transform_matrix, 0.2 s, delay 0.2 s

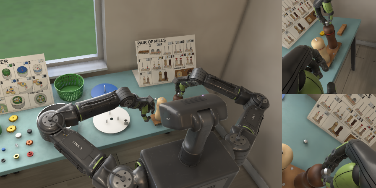R 512 -253 184, 0 1 -100, 100 -9 0, 9, tips 14 36 124, 23 59 125, 6 60 125, -10 43 56, -22 42 51. L 370 -26 218, -28 -28 -92, -71 70 0, 13, tips 18 -27 107, 17 -67 108, 6 -44 74, -10 -40 66, -22 -39 59. Base. Camera -336 341 1079, 68 -29 -67, -34 -94 6
right matrix: 0.092 0.996 -0.003 0.512 0.996 -0.092 0.007 -0.253 0.006 -0.003 -1.000 0.184; gripper: 0.009; thumb: 0.014 0.036 0.124; index: 0.023 0.059 0.125; middle: 0.006 0.060 0.125; ring: -0.010 0.043 0.056; little: -0.022 0.042 0.051
left matrix: -0.643 -0.715 -0.276 0.370 -0.659 0.699 -0.276 -0.026 0.390 0.004 -0.921 0.218; gripper: 0.013; thumb: 0.018 -0.027 0.107; index: 0.017 -0.067 0.108; middle: 0.006 -0.044 0.074; ring: -0.010 -0.040 0.066; little: -0.022 -0.039 0.059
base: 0.000 0.000 0.000

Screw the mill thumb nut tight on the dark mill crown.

right matrix: 0.644 0.765 -0.001 0.513 0.765 -0.644 0.000 -0.252 0.000 -0.001 -1.000 0.183; gripper: 0.000; thumb: 0.014 0.037 0.123; index: 0.023 0.058 0.125; middle: 0.006 0.059 0.124; ring: -0.010 0.043 0.055
left matrix: -0.642 -0.715 -0.276 0.371 -0.659 0.699 -0.276 -0.025 0.391 0.005 -0.921 0.217; thumb: 0.017 -0.027 0.106; little: -0.021 -0.039 0.059
